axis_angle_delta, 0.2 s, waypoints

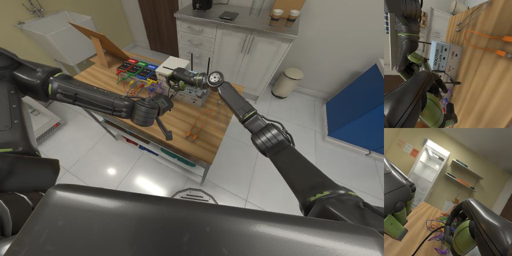R 573 174 201, 8 68 -73, 29 68 67, 0, tips 18 39 107, 20 51 109, 7 46 63, -10 43 56, -22 42 51. L 456 198 156, 35 48 -81, -82 57 -1, 12, tips 18 -28 107, 18 -66 108, 7 -43 74, -10 -40 66, -22 -39 59. Base. Head 7 57. Camera 94 10 604, 54 7 -84, 12 -99 0

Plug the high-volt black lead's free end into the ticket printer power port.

right position: -0.1 -0.1 -0.1; rotation: 0.14 -0.44 -0.89 0.6; gripper: 0.0; thumb: 0.1 1.2 -0.7; index: 0.1 -1.0 -0.8; middle: 0.0 0.0 0.0; ring: 0.0 0.0 0.0; little: 0.1 -0.1 0.0
left position: 0.1 -1.0 -4.0; rotation: 0.57 -0.21 -0.79 25.3; gripper: 1.3; thumb: 0.0 0.0 0.0; middle: 0.0 0.0 -0.1; ring: 0.0 0.0 0.0; little: 0.1 -0.1 -0.1
base: 0.0 0.0 0.0
